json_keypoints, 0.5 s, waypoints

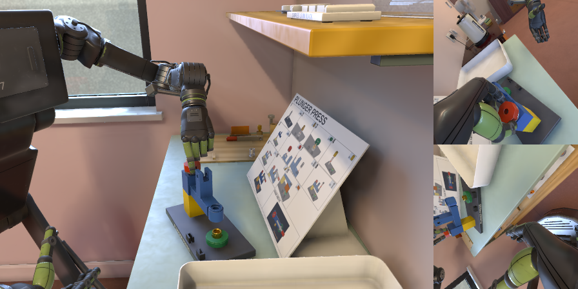R 402 -178 102, -37 91 17, 34 30 -89, 96, tips 15 -12 123, 21 106 124, 4 106 125, -13 107 122, -28 104 102. L 470 143 153, 0 1 -100, -52 85 1, 20, tips 15 -23 124, 14 -72 125, 6 -44 64, -10 -41 57, -22 -42 51. Base. Camera 859 -511 504, -41 83 -37, 90 43 -3
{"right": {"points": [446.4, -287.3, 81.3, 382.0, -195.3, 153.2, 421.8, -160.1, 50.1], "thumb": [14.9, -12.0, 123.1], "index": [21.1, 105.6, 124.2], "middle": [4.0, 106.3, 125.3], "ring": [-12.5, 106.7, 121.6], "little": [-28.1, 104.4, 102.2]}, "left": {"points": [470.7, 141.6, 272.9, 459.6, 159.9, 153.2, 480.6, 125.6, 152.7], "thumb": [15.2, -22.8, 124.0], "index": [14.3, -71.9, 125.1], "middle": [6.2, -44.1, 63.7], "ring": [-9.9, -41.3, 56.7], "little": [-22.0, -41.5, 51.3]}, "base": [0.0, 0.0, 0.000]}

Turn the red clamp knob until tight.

{"right": {"points": [446.5, -287.3, 81.4, 382.0, -195.3, 153.2, 421.9, -160.0, 50.2]}, "left": {"points": [471.2, 142.4, 272.7, 475.5, 162.9, 152.6, 465.0, 122.0, 152.7], "thumb": [15.0, -20.2, 124.0], "index": [14.0, -74.3, 125.1], "middle": [6.2, -44.5, 64.0], "ring": [-10.0, -41.4, 56.6], "little": [-21.6, -41.5, 51.3]}}
